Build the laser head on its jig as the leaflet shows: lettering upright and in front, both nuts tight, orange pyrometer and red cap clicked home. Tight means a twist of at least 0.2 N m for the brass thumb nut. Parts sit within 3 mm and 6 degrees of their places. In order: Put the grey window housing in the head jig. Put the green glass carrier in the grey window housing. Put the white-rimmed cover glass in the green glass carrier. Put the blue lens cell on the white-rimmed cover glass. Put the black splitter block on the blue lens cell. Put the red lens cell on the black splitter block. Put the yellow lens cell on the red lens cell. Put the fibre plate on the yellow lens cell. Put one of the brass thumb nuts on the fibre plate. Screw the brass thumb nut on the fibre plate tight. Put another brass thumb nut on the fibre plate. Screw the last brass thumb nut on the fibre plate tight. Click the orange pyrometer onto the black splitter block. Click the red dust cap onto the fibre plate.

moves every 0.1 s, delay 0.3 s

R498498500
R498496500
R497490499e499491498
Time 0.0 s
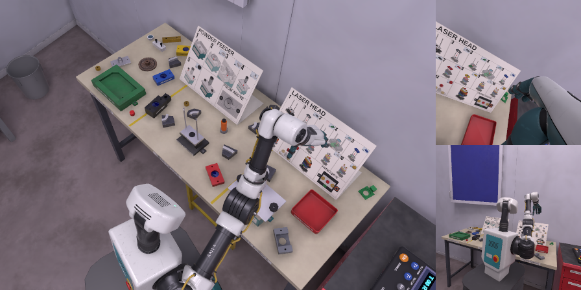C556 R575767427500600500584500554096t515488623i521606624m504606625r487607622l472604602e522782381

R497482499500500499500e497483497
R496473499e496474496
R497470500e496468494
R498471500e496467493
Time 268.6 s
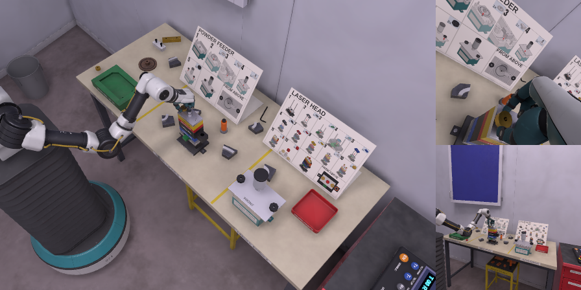C556 R467818510500600500580500561011t515528625i517563626m506545570r490542562l479540556e392816463

Rt495497500i504503500
Rt488501500i510499500
Rt484505500i515495500
Rt486508500i513493500
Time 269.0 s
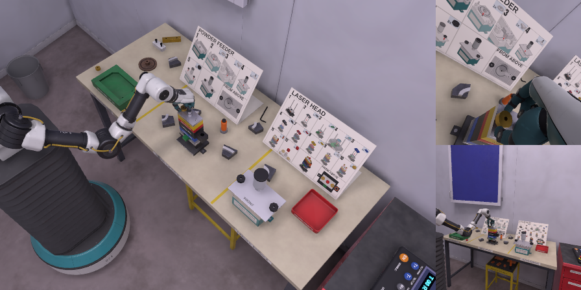C556 R467818510500600500580500561015t517525624i515566625m506545570r490542562l479540556e392816463

Rt495509500i506492500
Rt504511499i497489498
Rt510513499i493487497
Rt511508499
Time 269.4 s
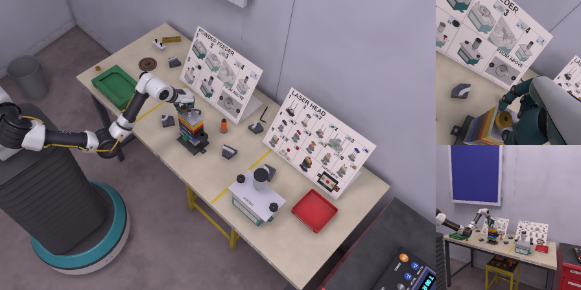C556 R467818510500600500580500561009t500529624i531562626m506545570r490542562l479540556e392816463

Ri494491497
Rt511507499
Rt511508498i493491496
Rt512509497i493491495
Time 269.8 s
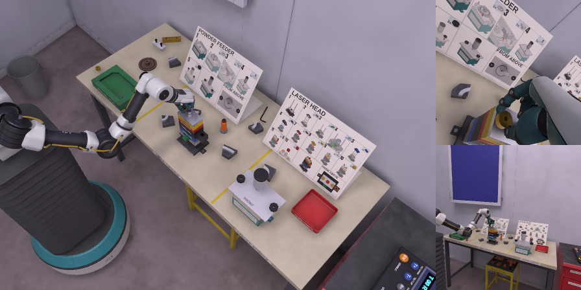C556 R467818510500600500580500561001t503534624i529557626m506545570r490542562l479540556e392816463

Rt513510497i493491496
Ri494490496
Rt511512496i495488496
Rt510513496
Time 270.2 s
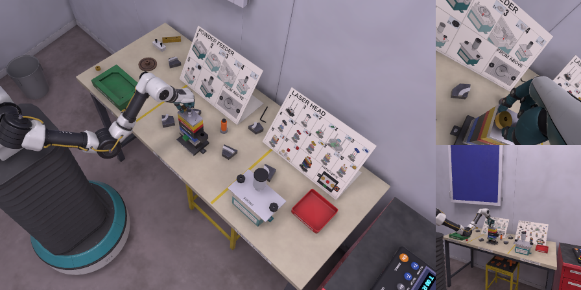C556 R467818510500600500580500561006t506531625i525560626m506545570r490542562l479540556e392816463

Rt505500499i497500500
Rt503497500i499503500
Rt502496500i499505500
Rt498497500i502503500
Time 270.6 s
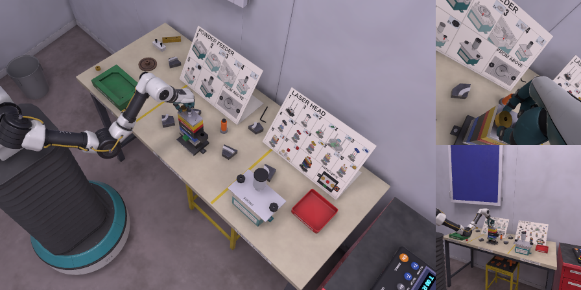C556 R467818510500600500580500561010t515528625i516563626m506545570r490542562l479540556e392816463

Rt491499500i508501500
Rt485503500i514497500
Rt484507500i514493500
Rt490509499i508492499
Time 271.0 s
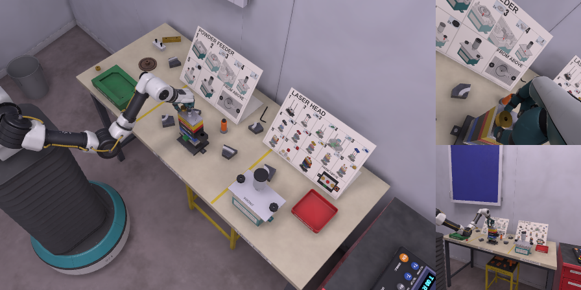C556 R467818510500600500580500561016t517524625i516567626m506545570r490542562l479540556e392816463

Rt500511499i500490498
Rt508513499i494488497
Rt510512499i493488497
Rt511507499i494491497
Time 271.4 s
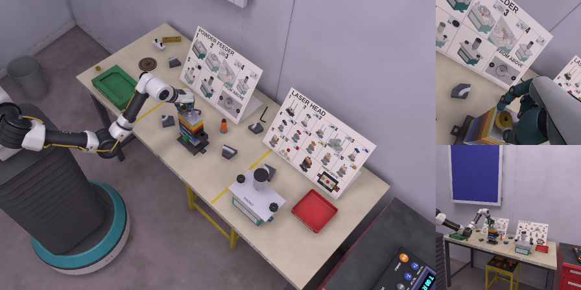C556 R467818510500600500580500561008t500530625i531562626m506545570r490542562l479540556e392816463

Rt511507499
Rt512507498i494491496
Rt512508498i493491496
Rt513509497i493491496
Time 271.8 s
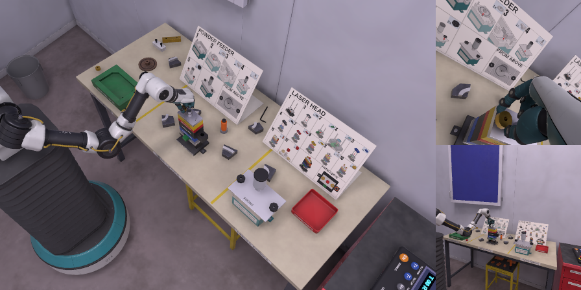C556 R467818510500600500580500560003t503534624i528558626m506545570r490542562l479540556e392816463

Rt513511497i493490496
Rt512512496i494489496
Rt511513496
hold
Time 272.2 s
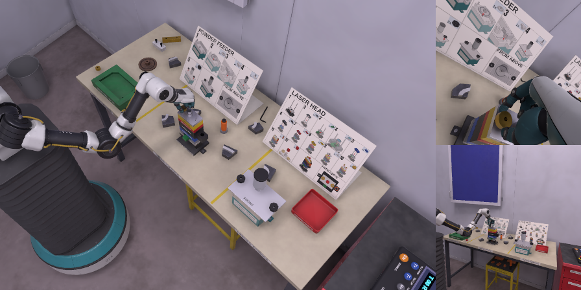C556 R467818510500600500580500561009t508529625i522562626m506545570r490542562l479540556e392816463

Rt504499500i498501500
Rt503496500i499504500
Rt501496500
Rt494498499i505502499
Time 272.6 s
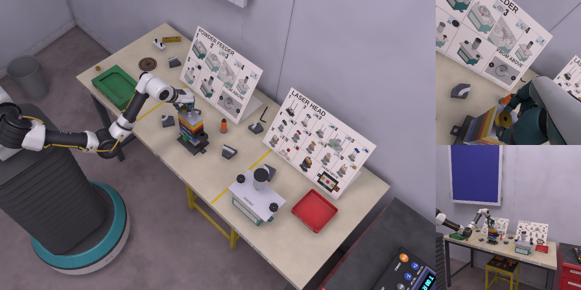C556 R467818510500600500580500561011t515527625i516564626m506545570r490542562l479540556e392816463

Rt487502500i512498500
Rt483506500i515495500
Rt488508500i512493500
Rt497510499i504491499
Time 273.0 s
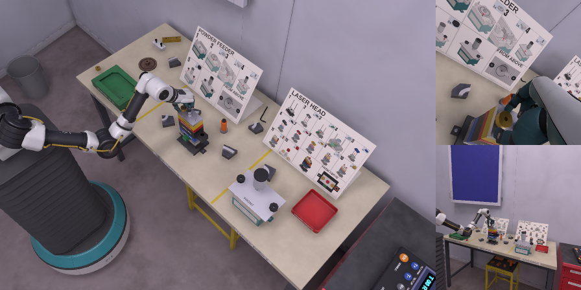C556 R467818510500600500580500561017t514524624i518567625m506545570r490542562l479540556e392816463

Rt505512499i496489498
Rt510513498i493487496
Rt511508499i493490497
Rt511508499
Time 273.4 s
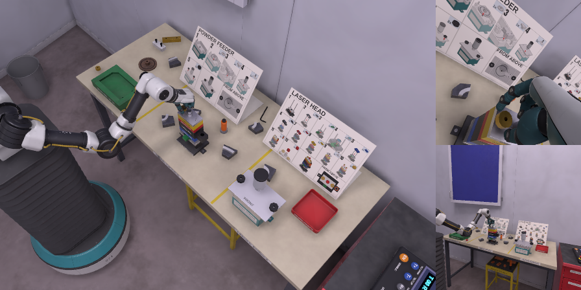C556 R467818510500600500580500561006t500531624i531560626m506545570r490542562l479540556e392816463

Rt512508498i494491496
Rt512509498i494490496
Rt512510497i493490495
Rt512511497i493489496
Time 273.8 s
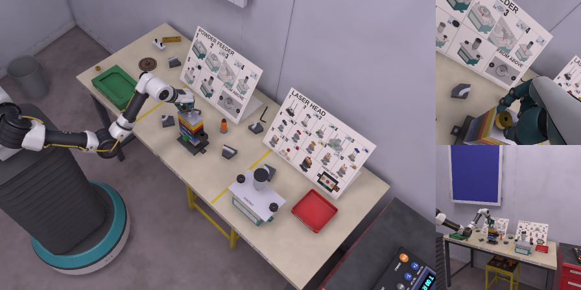C556 R467818510500600500580500561005t504532625i528559626m506545570r490542562l479540556e392816463

Rt511512496i493489495
Rt510513496i495488496
Rt508514496
R498498500t503500500i498500500
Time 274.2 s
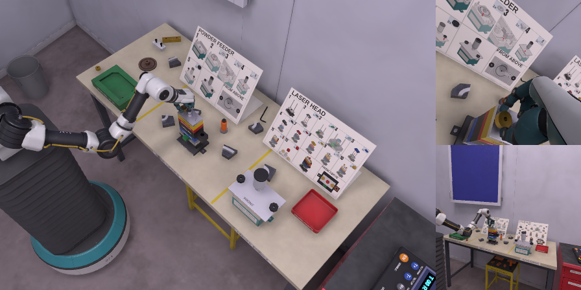C556 R467818510500600500580500561010t511529625i521563626m506545570r490542562l479540556e392816463

Rt502496500i499503500
Rt501495500i499504500
Rt497497499i503503499
Rt489500500i509500500
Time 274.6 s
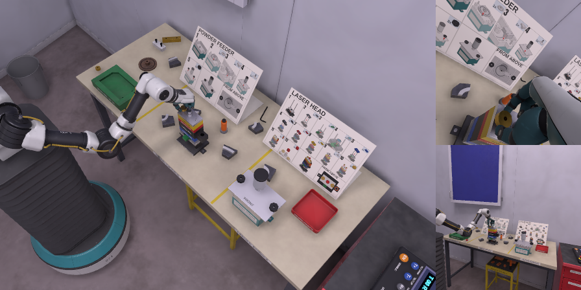C556 R467818510500600500580500561012t517528625i515564626m506545570r490542562l479540556e392816463

Rt484505500i514496500
Rt485507500i514493500
Rt493509499i507492499
Rt502511499i499490498
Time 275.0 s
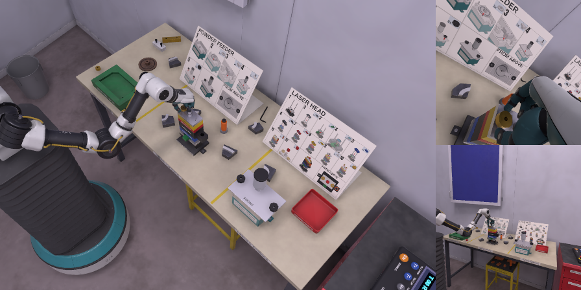C556 R467818510500600500580500561017t514524624i518567625m506545570r490542562l479540556e392816463

Rt508513499i493487497
Rt511508500
hold
Rt511507499i494491497
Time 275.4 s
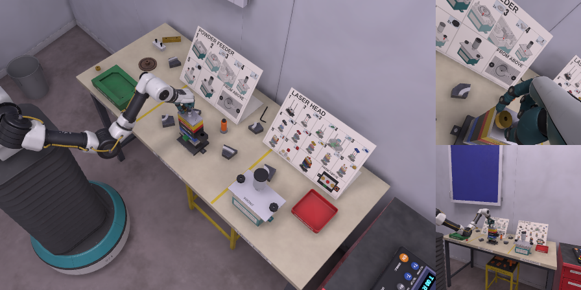C556 R467818510500600500580500561003t501533624i531559625m506545570r490542562l479540556e392816463

Rt511508498i493491496
Rt512508497i493491496
Rt512509496i493490495
Rt512511496i494489495
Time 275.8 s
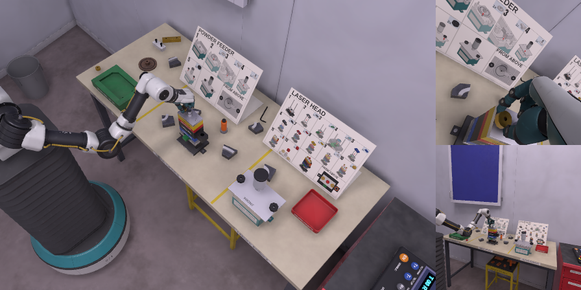C556 R467818510500600500580500561004t505533625i527559626m506545570r490542562l479540556e393816463

Rt511512496i495489496
Rt510513496i497488496
Rt505500500i497500500
Rt503498500i498503500
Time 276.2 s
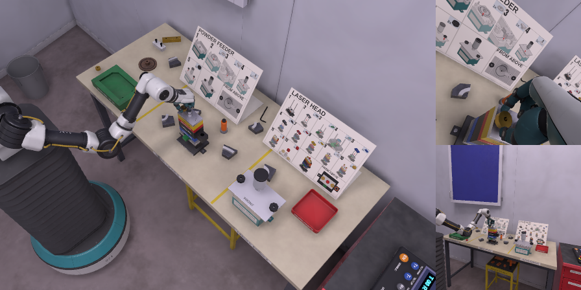C556 R467818510500600500580500561009t511529624i520562626m506545570r490542562l479540556e392816463

Rt502496500i499505500
Rt499496500i501503500
Rt492498500i507501500
Rt486503500i513497500
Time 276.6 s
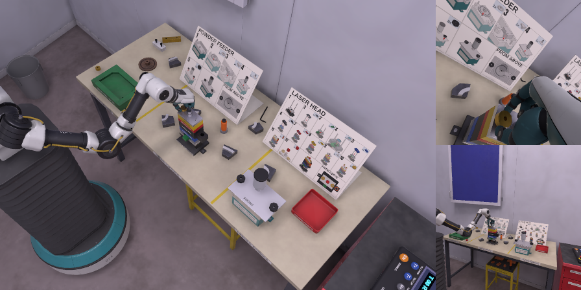C556 R467818510500600500580500561012t517527625i515565626m506545570r490542562l479540556e392816463

Rt484507500i515494500
Rt489508500i510492500
Rt498510500i501491499
Rt507512499i495488497
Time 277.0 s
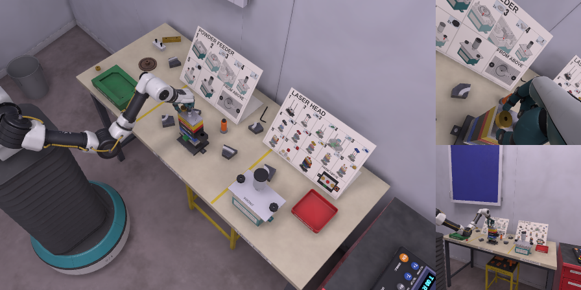C556 R467818510500600500580500561015t508525625i525566626m506545570r490542562l479540556e392816463

Rt510513498i492487496
Rt511508499i494490497
hold
Rt511507498i494491496
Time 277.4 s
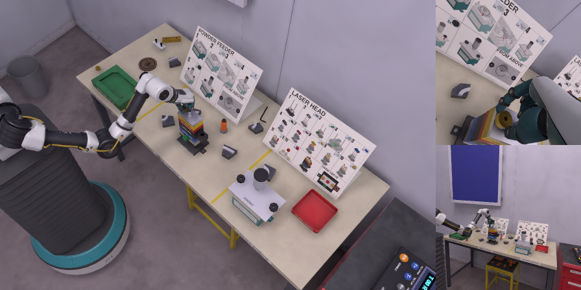C556 R467818510500600500580500561002t502534625i530558626m506545570r490542562l479540556e392816463

Rt512508498i493491496
Rt513509497i493491496
Rt513510496i493490495
Rt512512496i494489496
